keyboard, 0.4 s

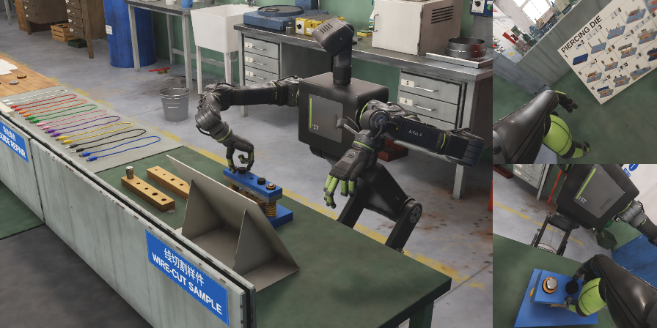R -38 791 1752, 1 100 1, 95 -1 31, 19, tips 15 23 125, 15 71 125, 6 43 74, -10 40 66, -22 40 59. L 238 730 1406, 0 100 0, 77 0 63, 68, tips 15 -5 124, 24 -88 126, 6 -89 125, -10 -40 66, -21 -39 59. Base. Camera 939, -1 41 91, 100 3 0

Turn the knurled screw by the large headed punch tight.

R> s1 x10 thumb 0 8 0 index 0 -4 0 L> x1
